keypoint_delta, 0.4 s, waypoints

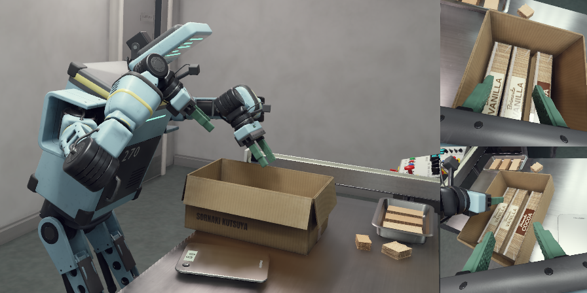R -19 251 1387, 73 65 20, 18 10 -98, 62. L 166 374 1506, 59 76 -26, -40 -1 -92, 63. Camera 575, 1 22 98, 100 -6 0

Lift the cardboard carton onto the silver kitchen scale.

R551546519521512443475504441 L524514578514489500510487492
